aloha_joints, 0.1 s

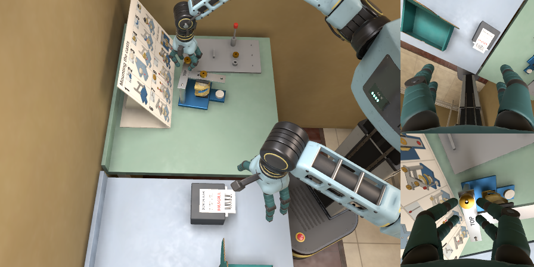R joints -56 122 6 69 -45 52 28, 443 -565 144, 0 0 -100, -69 72 0, 31, tips 18 -24 131, 19 24 131, -19 24 131, -19 -24 131. L joints 109 13 -94 70 -73 97 -33, 519 32 386, 0 0 -100, 0 -100 0, 112, tips 19 66 131, 19 -66 131, -19 -66 131, -19 66 131. Torso joints 851. Camera 774 197 1139, -22 -42 -88, -90 43 2
[1.895, 0.234, -1.639, 1.225, -1.277, 1.685, -0.574, 1.00, 0.019, 0.066, 0.131, 0.019, -0.066, 0.131, -0.019, -0.066, 0.131, -0.019, 0.066, 0.131, -0.975, 2.134, 0.102, 1.213, -0.788, 0.900, 0.492, 0.28, 0.018, -0.024, 0.131, 0.019, 0.024, 0.131, -0.019, 0.024, 0.131, -0.019, -0.024, 0.131, 0.851]

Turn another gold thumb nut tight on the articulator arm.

[1.896, 0.234, -1.639, 1.225, -1.277, 1.685, -0.574, 1.00, 0.019, 0.066, 0.131, 0.019, -0.066, 0.131, -0.019, -0.066, 0.131, -0.019, 0.066, 0.131, -0.922, 2.066, 0.130, 1.277, -0.916, 0.919, 0.038, 0.28, 0.018, -0.024, 0.131, 0.019, 0.024, 0.130, -0.019, 0.024, 0.131, -0.019, -0.024, 0.131, 0.851]
